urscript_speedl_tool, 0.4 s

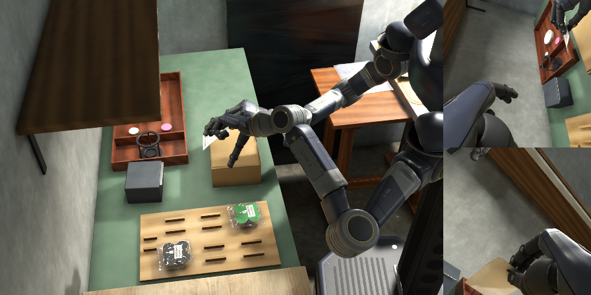R -32 1065 1234, -89 46 3, -46 -89 -3, 0, tips 15 41 124, 23 52 125, 5 52 125, -10 42 56, -22 42 51. L -45 937 994, -60 78 -18, 48 17 -86, 96, tips 15 12 123, 24 -106 124, 6 -106 125, -10 -40 66, -21 -39 60. Base. Camera 1250, -3 69 73, 100 4 0

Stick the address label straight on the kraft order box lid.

speedl(in_tool([-0.045, -0.043, -0.078, 0.01, 0.02, -0.01]), a=5) # right
rq_move(255) # right
set_thumb([0.000, 0.000, 0.000]) # right
set_index([0.000, 0.000, 0.000]) # right
set_middle([0.000, 0.000, 0.000]) # right
set_ring([-0.002, 0.002, -0.002]) # right
set_little([0.000, 0.000, 0.000]) # right
speedl(in_tool([0.000, -0.001, 0.000, 0.00, 0.00, 0.00]), a=5) # left
rq_move(0) # left
set_thumb([0.000, 0.000, 0.000]) # left
set_index([0.000, 0.000, 0.000]) # left
set_middle([0.000, 0.000, 0.000]) # left
set_ring([0.000, 0.000, 0.000]) # left
set_little([0.000, 0.000, 0.000]) # left
set_base([0.000, 0.000, 0.000])
